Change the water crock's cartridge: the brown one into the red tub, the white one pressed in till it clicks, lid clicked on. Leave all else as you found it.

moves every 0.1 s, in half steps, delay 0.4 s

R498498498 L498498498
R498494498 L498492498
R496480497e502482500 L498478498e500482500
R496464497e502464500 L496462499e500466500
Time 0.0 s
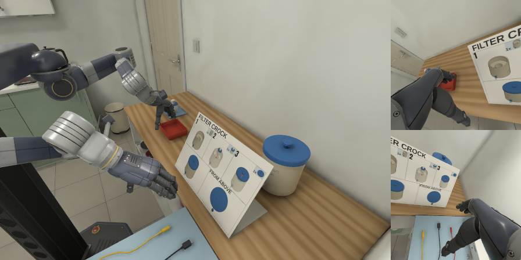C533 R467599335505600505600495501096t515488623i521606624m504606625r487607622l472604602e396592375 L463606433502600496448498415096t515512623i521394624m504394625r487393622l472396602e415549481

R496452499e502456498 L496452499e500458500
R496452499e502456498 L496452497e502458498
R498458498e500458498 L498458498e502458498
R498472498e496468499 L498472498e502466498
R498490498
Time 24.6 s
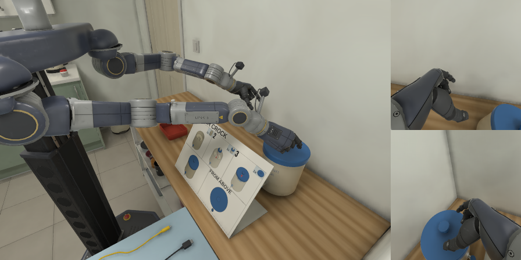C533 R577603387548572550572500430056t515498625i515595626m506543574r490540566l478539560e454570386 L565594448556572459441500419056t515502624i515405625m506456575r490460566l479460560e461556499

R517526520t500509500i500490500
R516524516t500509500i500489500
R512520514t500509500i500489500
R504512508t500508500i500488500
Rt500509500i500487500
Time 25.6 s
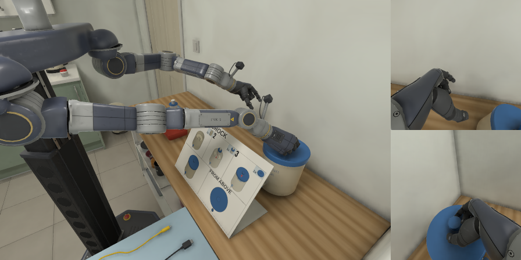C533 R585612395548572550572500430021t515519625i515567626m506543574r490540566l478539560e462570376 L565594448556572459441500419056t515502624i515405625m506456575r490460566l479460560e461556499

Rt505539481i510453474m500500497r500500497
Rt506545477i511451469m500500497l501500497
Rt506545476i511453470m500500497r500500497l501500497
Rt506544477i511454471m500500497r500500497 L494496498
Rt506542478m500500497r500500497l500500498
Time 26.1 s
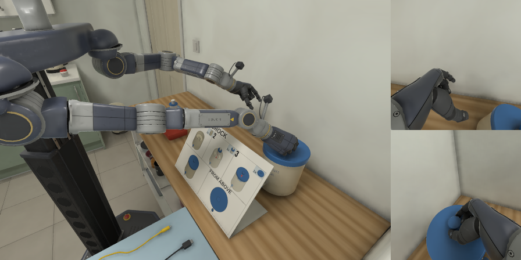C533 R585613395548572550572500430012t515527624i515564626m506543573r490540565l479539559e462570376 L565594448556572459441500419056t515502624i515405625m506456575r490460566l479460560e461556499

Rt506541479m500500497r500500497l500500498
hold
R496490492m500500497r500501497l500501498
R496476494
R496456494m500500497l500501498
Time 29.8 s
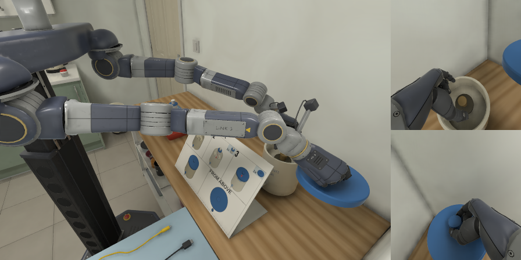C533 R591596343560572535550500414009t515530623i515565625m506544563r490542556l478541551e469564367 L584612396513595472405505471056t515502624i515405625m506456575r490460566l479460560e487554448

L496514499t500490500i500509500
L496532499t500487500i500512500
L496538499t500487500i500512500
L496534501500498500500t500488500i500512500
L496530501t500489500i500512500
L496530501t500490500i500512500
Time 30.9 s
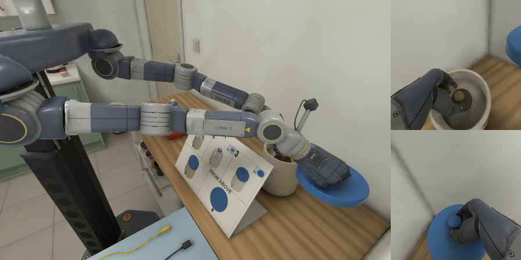C533 R591596343560572535550500414009t515530623i515565625m506544563r490542556l478541551e469564367 L584624396513595472405505470021t515479624i515429626m506456575r490460566l479460560e486561444

L494498500t504467486i507535483m500500497r500500497l500500497
Lt506456476i510544472m500500497
R494496500 Lt505458478i509543474m500500497r500500497l501500497
Lt505458477i510543473m500500497r500500497
Lm500500497r500500497l501499498
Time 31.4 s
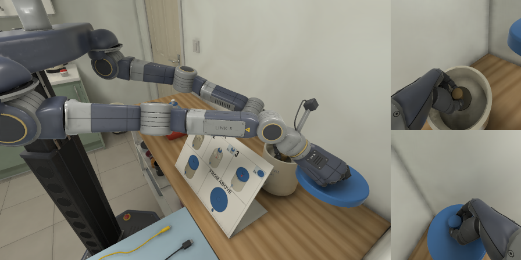C533 R591596343560572535550500414009t515530623i515565625m506544563r490542556l478541551e469564367 L584627396513595472405505470011t515472624i516437625m506456574r490460565l479460559e486562443

Lt505459478i510544473m500500497r500500497l500500498
hold
Lm500500497r500499497l500500498
hold
L496490501m500500497l500499498
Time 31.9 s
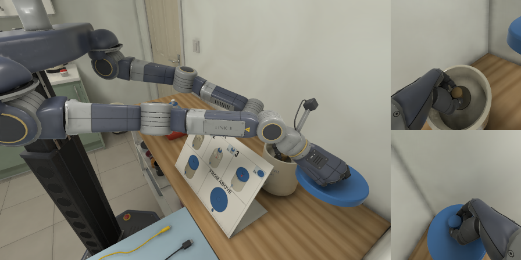C533 R590596344560572535550500414009t515530623i515565625m506544563r490542556l478541551e469564368 L584627396514595472405505470008t515469623i515437625m506456569r490460561l479460555e486562444

L496476501m500500497r499499499
L497458501
L493438502e506468513
L493422502t506461479i510546472m500499499r500499499l500499499e508460515
L496406501e507456511
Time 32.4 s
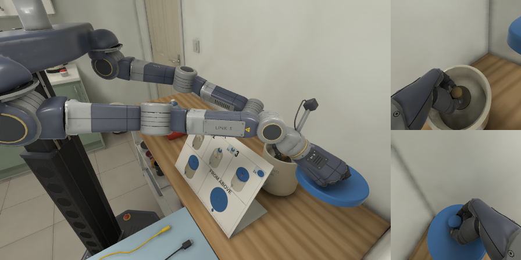C533 R591596343560572535550500414009t515530623i515565625m506544563r490542556l478541551e469564368 L584625396514595472405505470007t515469623i515436625m507456564r490459557l479459552e486562444

L493396502e504450514
L479398512500494500500
L462412528500488500500
L439444545500480500500
L421476563500472500500
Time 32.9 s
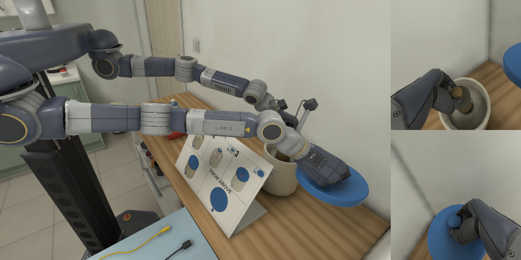C533 R591596344560572535550500414009t515530623i515565625m506544563r490542556l478541551e469564368 L584603396514595472405505470007t515468623i515436625m507455562r490458556l478458551e487550450

L414496571499468502500e475480576
L416504572499466502500e475482563
L418510572501468503500e472490560
L420512573501468503500e472494554
L423514576501468503500e471498550
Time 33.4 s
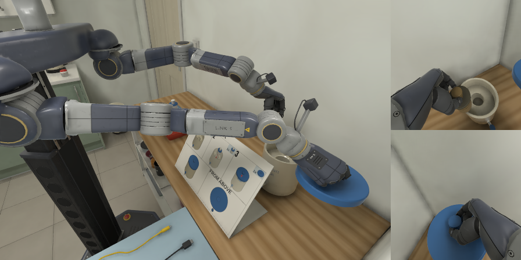C533 R590596344560572535550500414009t515530623i515565625m506544563r490542556l478541551e469564367 L568591410520595475413505451007t515468623i515436625m507455562r490458556l478458551e483540470

L426516579501468504500e471498545
L428518580503468505500
L428518580503468503500
L426520579501468503500e462504545
L425520577501468503500e461506544
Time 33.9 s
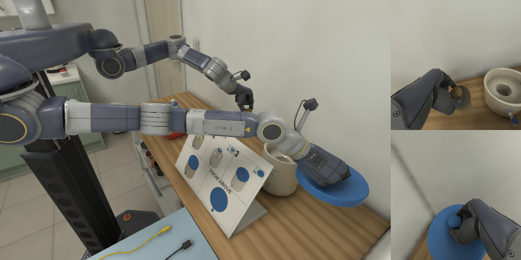C533 R590596344560572535550500414009t515530623i515565625m506544563r490542556l478541551e469564367 L547594431525595483432505427007t515468623i515436625m507455562r490458556l478458551e474538486

L424520574501468503500e463510536
L422520572501468503500e458508539
L421522569501468503500e457510536
L418522566501468503500e455510534
L414522565502468501500e451510535
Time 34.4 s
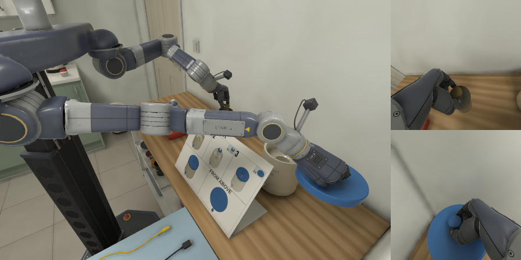C533 R591596344560572535550500414009t515530623i515565625m506544563r490542556l478541551e469564367 L528599453528596492457505410007t515468623i515436625m507455562r490458556l478458551e463539499

L413522562500468500500e445516535
L412522558500468500500e443518532
L411522555501468498500e443516526
L409522553501468498500e440514525
L407524552500468500500e436514521
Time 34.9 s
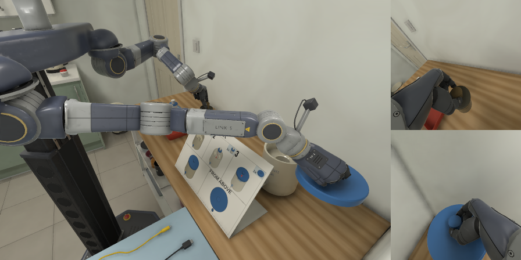C533 R591596344560572535550500414009t515530623i515565625m506544563r490542556l478541551e469564367 L506606472528596501485505401007t515468623i515436625m507455562r490458556l478458551e448542509

Re504500495 L410522551500468500500e431512520
Re502498494 L409522553501468498500e424510515
L407522552501468498500e419508510
L411526549501470498500e418504505
L426540541501476498500e435510500
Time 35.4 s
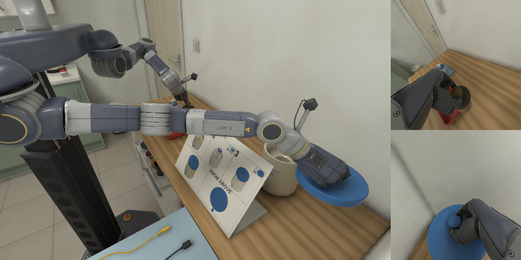C533 R590596344560572535550500414009t515530623i515565625m506544563r490542556l478541551e469565367 L481613488528596509516505401007t515468623i515436625m507455562r490458556l478458551e429545516

L446554529500482500500e463518498
L472556516
L491546503502496501500
L496526499
hold
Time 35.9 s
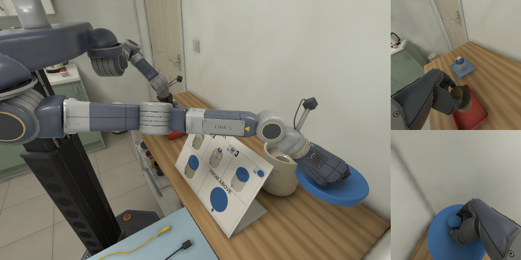C533 R590596344560572535550500414009t515530623i515565625m506544563r490542556l478541551e469564367 L461623501527595516540504408007t515468623i515436625m507455562r490458556l478458551e410548518

hold
hold
L499498497
hold
hold
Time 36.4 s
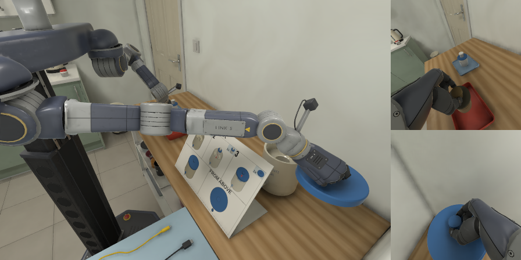C533 R590596344560572535550500414009t515530623i515565625m506544563r490542556l478541551e469564367 L460630501526595517541505409007t515468623i515436625m507455562r490458556l478458551e410552518

hold
hold
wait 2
L499498497
hold
L499498497
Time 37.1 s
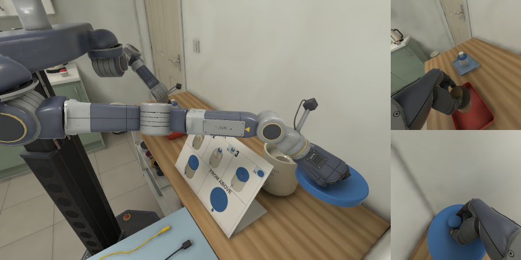C533 R590596344560572535550500414009t515530623i515565625m506544563r490542556l478541551e469564367 L460630501526595517541505409007t515468623i515436625m507455562r490458556l478458551e410552518

Lt507462480i511546471r500499500
hold
L497502497
L498522499
L497544501503500499500e504540493
L496548501505500497500e499550491
L496542501e495544490
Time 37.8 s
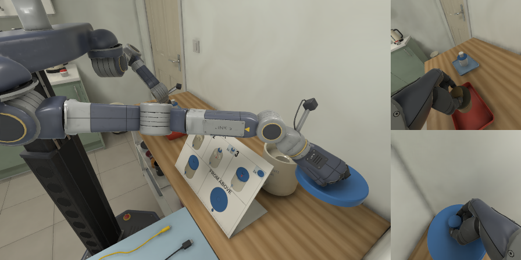C533 R590596344560572535550500414009t515530623i515565625m506544563r490542556l478541551e469564367 L460630501526595517541505409008t516468623i515436625m507455562r490457556l478458551e411553518

L498532499503500499500e499534491
L496524499e498524493
L496512499
hold
L499498497
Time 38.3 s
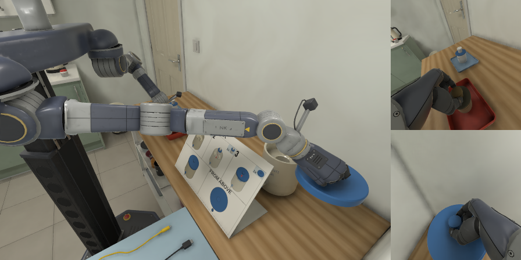C533 R590596344560572535550500414009t515530623i515565625m506544563r490542556l478541551e469564367 L460642502527594520541507409008t516468623i515436624m507455562r490457556l478458551e410563516

hold
L498500499t503470487i508537482
L498498499t501489497i502514496e494506498
Lt500501500i500499500e491512495
Lt500501500i500498500
Lt500502500i500497500
Lt500503500i500497500
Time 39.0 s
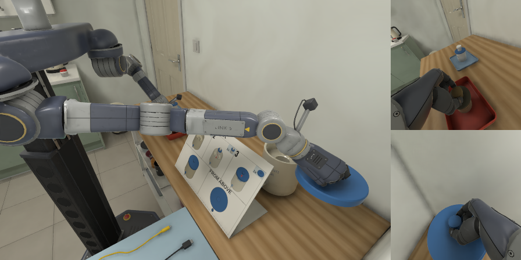C533 R590596344560572535550500414009t515530623i515565625m506544563r490542556l478541551e469564367 L460644502527594520541507409008t516469623i515437625m507455562r490457556l478458551e409565515

Lt500514500i500487500m500501505r500502503l500502504
Lt500521501i500479501m500502507r500503504l500501503
Lt499526501i500475500m500501508r500502507l501502506
Li500484500m500500506l501500503
Lm500500505r500501503l500500503
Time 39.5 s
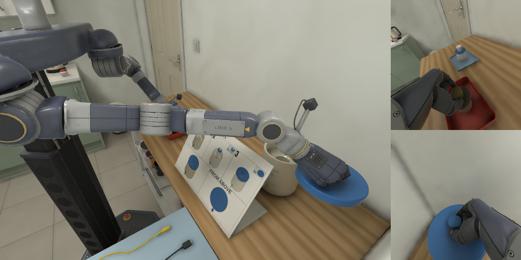C533 R590596344560572535550500414009t515530623i515565625m506544563r490542556l478541551e469564367 L460644502527594520541507409015t516473623i515432625m507455563r490457556l478458551e408566515

Lr500500502l500500502
Lr500500502
Le492508498
Lr500500501l500500501
L497496497r500500501
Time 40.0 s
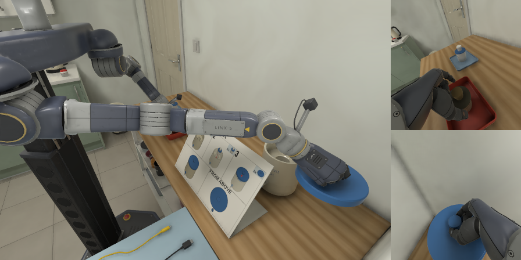C533 R590596344560572535550500414009t515530623i515565625m506544563r490542556l478541551e469564367 L460644502527594520541507409056t515501624i515405625m507457573r490460564l478460557e408566515

L499492497
L498474499l501501501
L497452503
L496434518500496500500
L494432538500492500500e476446509
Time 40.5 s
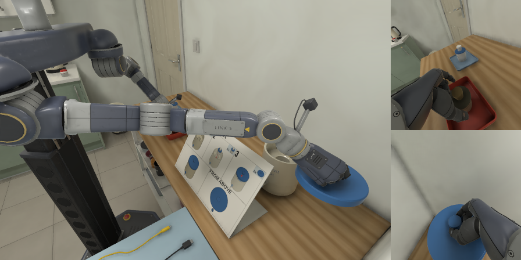C533 R590596344560572535550500414009t515530623i515565625m506544563r490542556l478541551e469564367 L460644502528594520541507409056t515502624i515405626m507457574r490460566l478460559e407567514

L494454565500488500500e472440508
L493480588498486499500e462452500
L491494598498484499500e461470496
L491496600500482500500e476478496
L491494600500482500500e490476499
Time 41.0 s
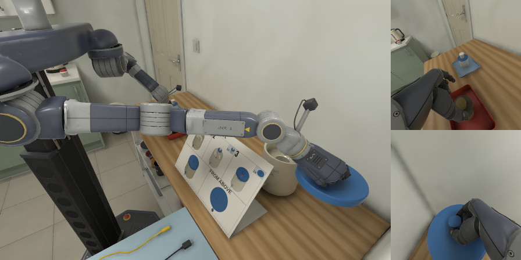C533 R590596344560572535550500414009t515530623i515565625m506544563r490542556l478541551e469564367 L459630508526594521545507411056t515502624i515405626m507457574r490460566l479461560e401555516

L490494597498484499500e498476499
L491494598498484499500e502484501
L491496598500482500500e508494502
L490496596500484500500e516502503
L491498587500486500500e518508504
